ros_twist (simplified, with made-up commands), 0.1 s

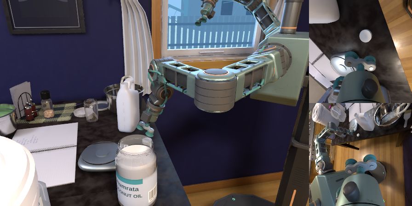R 449 -25 469, 4 69 -72, 80 -45 -40, 40. L 435 492 79, 32 14 -94, -95 3 -32, 40. Camera -32 1122 510, 52 -77 -37, -83 -55 0

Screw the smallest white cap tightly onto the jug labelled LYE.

right_twist: {linear: {x: 0.000, y: 0.000, z: 0.000}, angular: {x: 0.00, y: 0.00, z: 0.00}}
right_gripper: {position: 0.040}
left_twist: {linear: {x: 0.097, y: -0.096, z: -0.035}, angular: {x: -0.27, y: 0.69, z: -0.36}}
left_gripper: {position: 0.040}
